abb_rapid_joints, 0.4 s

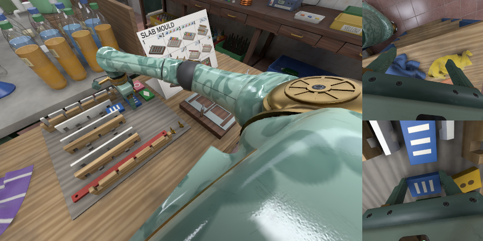R joints 75 24 -61 61 100 -116 -15, 613 -219 848, -1 0 -100, 99 -10 -1, 70. L joints 82 128 -72 117 135 -106 -10, 205 578 1012, 1 0 -100, 58 82 1, 110. Torso joints 286. Base. Head -48 54. Camera 136 -54 1311, 39 -44 -81, -74 -67 0
T_ROB_R: MoveAbsJ [74.7,23.6,-61.4,60.7,100.4,-115.6,-15.4], vmax, fine, tool0;
T_ROB_R: g_MoveTo 70.0;
T_ROB_L: MoveAbsJ [82.2,127.5,-72.4,117.3,134.9,-106.5,-10.1], vmax, fine, tool0;
T_ROB_L: g_MoveTo 110.0;
Set_torso [285.7];
Set_base [0.0,0.0,0.0];
Set_head [-47.9,54.1];

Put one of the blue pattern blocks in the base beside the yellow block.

T_ROB_R: MoveAbsJ [75.0,24.2,-61.4,61.8,101.4,-116.5,-14.4], vmax, fine, tool0;
T_ROB_R: g_MoveTo 57.9;
